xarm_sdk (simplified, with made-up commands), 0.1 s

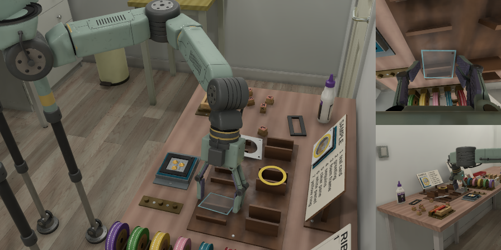R 743 -114 719, -1 -33 -94, 99 -13 4, 80. Base. Camera 906 -689 1391, -29 74 -61, 95 31 -7
arm.set_servo_cartesian([743.0, -114.0, 718.9, 177.6, 19.0, 81.5])
arm.set_gripper_position(569)
base.move(0.0, 0.0, 0.0)

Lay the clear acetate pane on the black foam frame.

arm.set_servo_cartesian([742.9, -114.0, 719.0, 177.5, 19.0, 81.5])
arm.set_gripper_position(505)
